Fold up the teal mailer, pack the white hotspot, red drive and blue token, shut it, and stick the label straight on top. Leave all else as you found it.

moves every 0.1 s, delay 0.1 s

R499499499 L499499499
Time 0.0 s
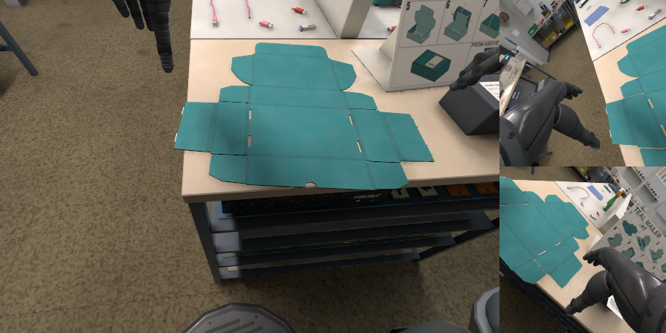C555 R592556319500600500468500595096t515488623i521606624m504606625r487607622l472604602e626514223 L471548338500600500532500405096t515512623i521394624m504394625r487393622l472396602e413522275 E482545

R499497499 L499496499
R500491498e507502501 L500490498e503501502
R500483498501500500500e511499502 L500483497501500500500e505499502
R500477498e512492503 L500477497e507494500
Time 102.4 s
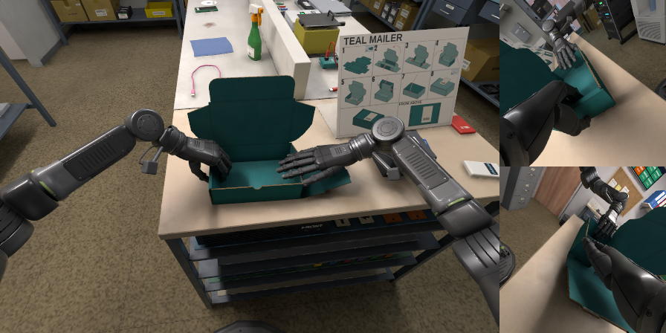C549 R544636353469595500406469490030t556604574i527644597m504653602r483645597l462622587e601598286 L476629351514599501401514491017t515466622i521435624m504434624r488430622l472433609e397587291 E500548

Rl497499500 Lt500492498i500509498m500504499r500502500
R500510499t497502498i500496503l497499500 Lt501492498i500509498r500502499l500503500
Ri500497502l497499500 Lt501491498i499509498m500503500r500502499l500503500
Rt497501499l497498500 Lt501490497i499508497r500502500
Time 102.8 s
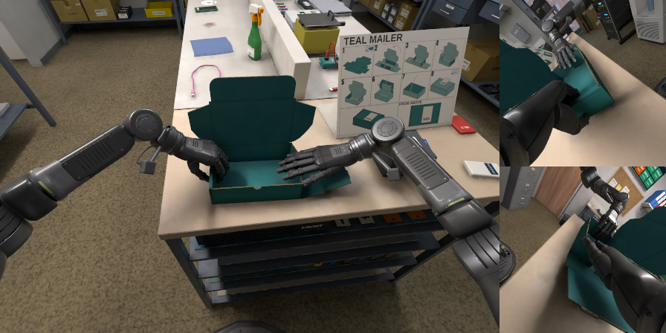C550 R544636353469595501405469490027t556605573i527641599m504653602r483645597l461623586e602598286 L475629351514599502401514491007t515462621i521441624m504438623r488433621l472437609e397587291 E500548

Rt497501500i500497502l497498500 Lt501489497i500508497m500503500r500501500l500502500
Rt496501501l497498499 Lt501487496i500509497m500503500r500501500l500502500
Ri501498502l497499499 Lt501487495m500503499r500502500
Ri501499501l498500498 Lt502484494i499511496m500504499l500503500
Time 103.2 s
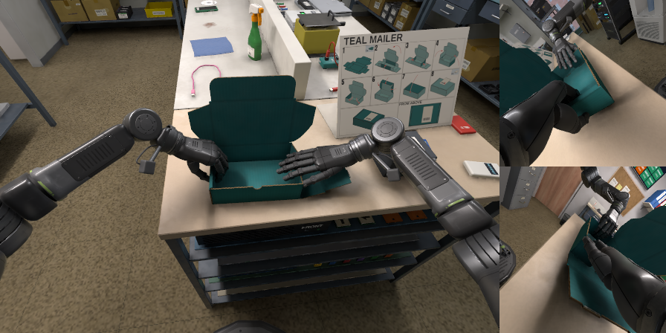C550 R544637353469595500405470490027t555605573i526640599m504653602r483645597l459623584e601598286 L475629351514599501401514491005t515461622i521442624m504441624r488434621l472439609e397587291 E500548

Ri501500501l499499499 L502501500500501503500t502483493i499513495m500505498r500502500l500501500
Rt496500502 L502503500499501506500t502482493r500502500
Ri500500502l499497502 L502504500499500509500t502481492i500514495m500505498r500502500l501501500
Rt496500503l500499501 L502506500499500510500r500502500
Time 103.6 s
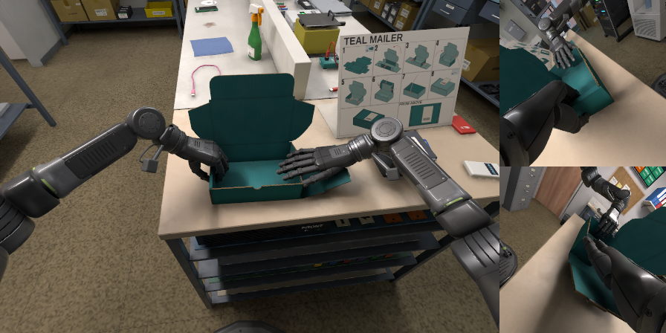C549 R544637353470595498405470491029t555605573i527643596m504653602r483645597l459622583e601598286 L475629351507600501401507492004t515461622i521442624m504442623r488437621l472440609e399585293 E500548

Rl500499501 L502508500499500510500r500502500
Ri500496504l500499502 L502510500499500509500t502480492i499513495r500502500l500501500
Rt497500502i500497504l500499502 L501512500499500509500r500502500
Ri500496505 L501514500499500508500
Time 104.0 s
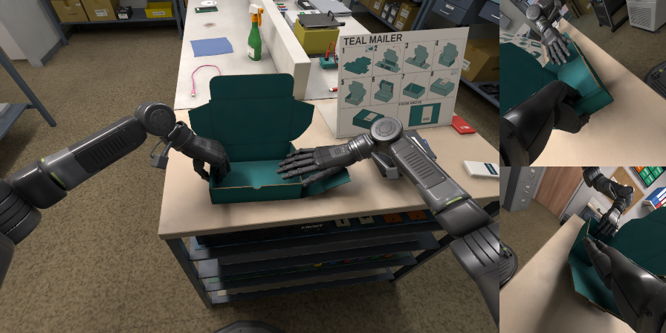C549 R544637353470595498405470491029t555604574i526644596m504653602r483645597l459622584e601598287 L476630351495600500400495491004t516462622i521444624m504443623r488439621l473441609e401583297 E500548

Rl501499502 L500516500499500507500t503477490i499510496r500502499l500501500
Ri501496505 L500518500498500507500
Rl501499502
Ri501496505
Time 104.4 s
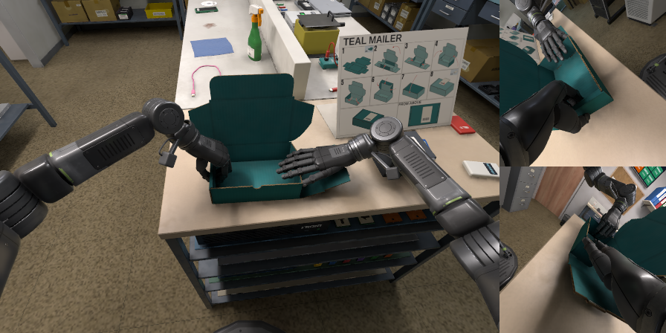C549 R544637353470595498405469491030t555604575i526645595m504653602r483645597l460622585e601598287 L476630352488599500401488491004t516463623i521445623m504444622r488441620l473442609e403582299 E500548

Ri501496505l500498503 L498517500499500502500
Rt498500501l500499502
hold
Rl501498503
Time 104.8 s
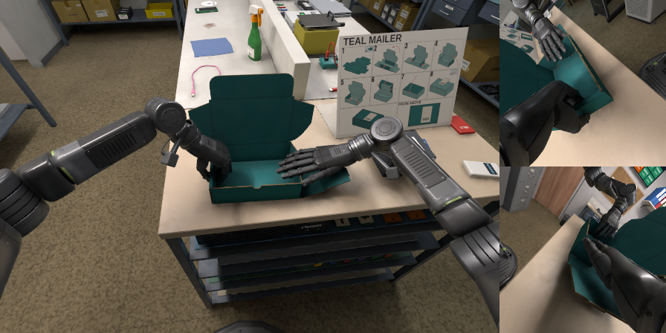C549 R544636353469595498405469491030t555604575i527645595m504653602r483645597l460622586e601598288 L476630352487599500401487491004t516463623i521444623m504444622r488441620l473442609e403582299 E500548

R500507501l501499502 Lt502478490m501502500l500501500
R499500501t499500501i501495505 L498516500499503499500t502483493i499506498m500501501r500499501
R499491501l501500500 L497513500499505497500t501486495i499504499m500500501
R497481501499502497500 L497511500499506495500t501488496i499503499
R495472501500503498500t499501499i500497502l500501499 L497508500499506494500t500489497i500503500m500499501
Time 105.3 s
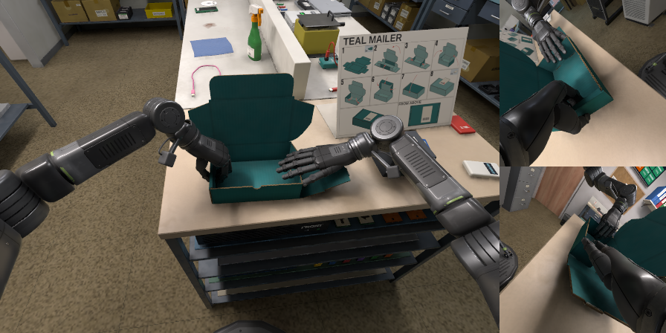C549 R543633353471596498405471492029t557603576i528640600m504653602r483645597l461622586e602597287 L475630351492600500400492496005t516463622i521444623m504443623r488440621l473443609e403582298 E500548

R488468495500507500500t497502499i499500500 L497506500499506494500t500490498i500502500
R480468487500512501500t500501498i499503497l499501499 L497504501499506494500t500492498e498502498
R474468480500516502500t501500499 L498504500500504496500t499494498
R472468478500517502500i500503497 L499504500500502498500i500505498
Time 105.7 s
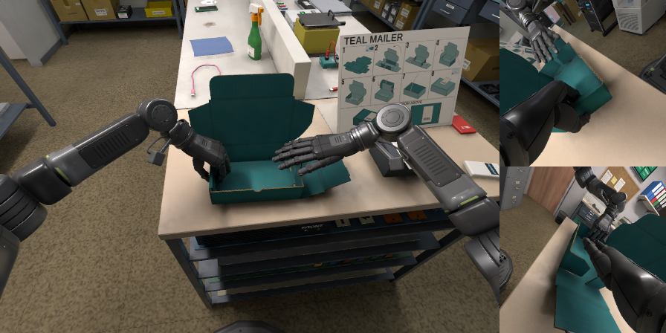C550 R538622349471596501404471503028t555604575i527641599m504653602r483645597l460623585e607596282 L475629351499600500400499503005t517462623i521441625m504442624r488440621l473443609e402583296 E500548

R472469478500517503500
R471469478500517503500 Lt499495499
R471469478500517503500t499500500
R471469479501516503500
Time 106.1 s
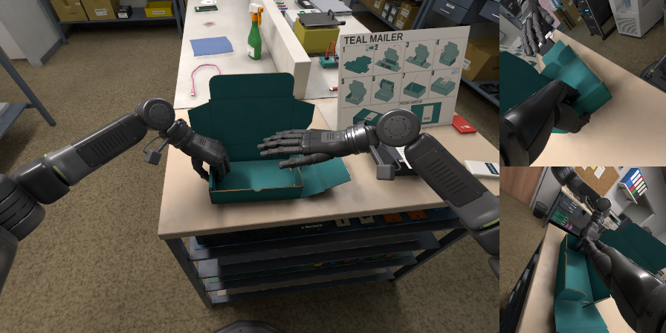C550 R526609341470595509409468526030t556604574i527643597m504653602r483645597l460623585e612595277 L475629351501600500400501504005t517462623i521442624m504442624r488440621l473443609e402583296 E500548

R480479485501511503500
R491490493500505502500e502497500
Lm500501500
hold
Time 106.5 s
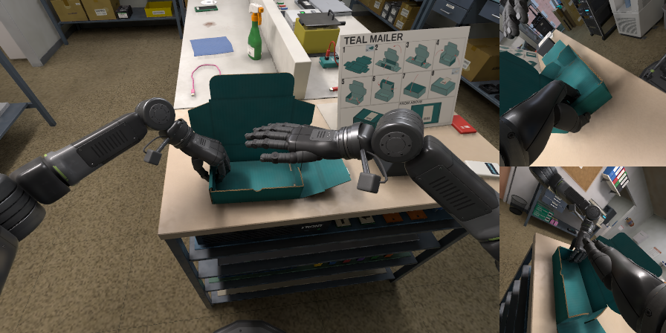C550 R520602336468594514414465537030t555604574i527643597m504653602r483645597l460623585e613594278 L475629351501600500400501504005t517462623i521441624m504442624r488440621l473443609e402583297 E500548

hold
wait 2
R500501501
hold
hold
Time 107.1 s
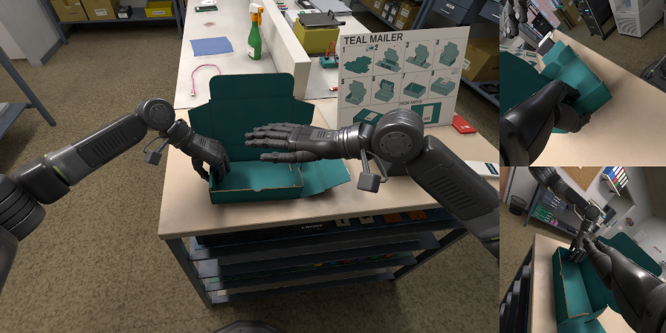C550 R520602336468594514414465537030t555604574i527643597m504653602r483645597l460623585e613594277 L475629351501600500400501504005t517462623i521441624m504442624r488440621l473443609e402583296 E500548

hold
Rt502499500i500499501
Rt516486508i498493508m500496504r500499502
Rt523459526i497483516m500482514r501491509l501498503
Rt507430542i495474521m500467520r503478518l505492509 Lt497495499
